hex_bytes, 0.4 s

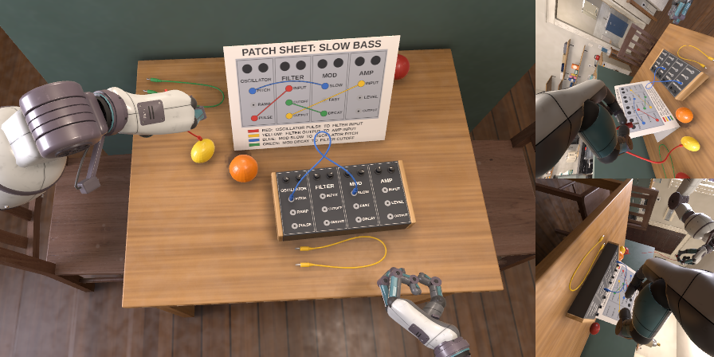R 310 985 156, 24 34 91, -97 0 25, 12, tips 24 36 134, 26 81 136, 9 54 92. L -170 732 400, -6 85 53, -99 3 -16, 0, tips 25 -44 133, 27 -67 136, 9 -56 78. Base. Camera 1154, 0 94 35, 100 0 0

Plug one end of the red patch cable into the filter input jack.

800800800800800800E76800800800800800800800800800AD685A4BB7F1789851FFF800800800800800800800800800800800800
